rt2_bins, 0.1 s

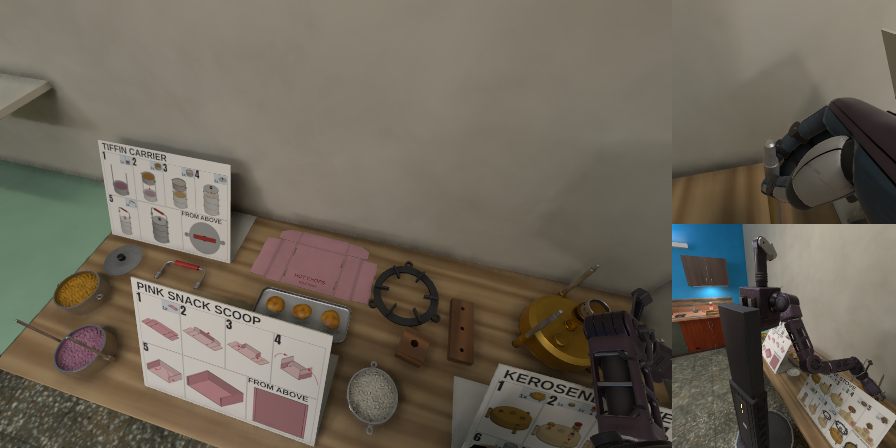R 264 -635 187, 39 -53 -75, -78 -63 4, 5, tips 13 30 105, 20 48 106, 5 47 106, -9 36 47, -18 35 42. Base. Camera 125 -10 818, 62 -5 -78, -8 -100 0

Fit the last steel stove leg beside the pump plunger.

0 128 129 126 128 128 128 255 128 128 128 128 128 128 128 128 128 128 128 128 128 128 128 128 128 128
